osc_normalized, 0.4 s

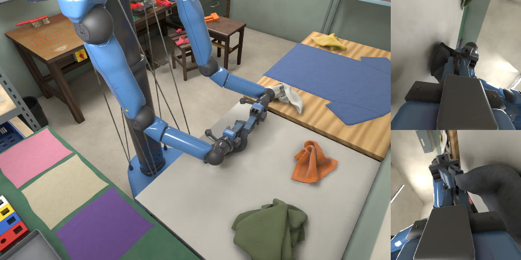R 428 119 225, -9 98 -17, 2 -17 -99, 17. L 460 141 218, 9 -98 -18, 1 -18 98, 14. Base. Camera 780 -615 1047, -44 53 -72, 79 61 -3

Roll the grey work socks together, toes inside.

[0.010, -0.132, 0.024, 0.000, 0.000, 0.000, 0.64, 0.000, 0.000, 0.000, 0.000, 0.000, 0.000, 0.83, 0.000, 0.000, 0.000]
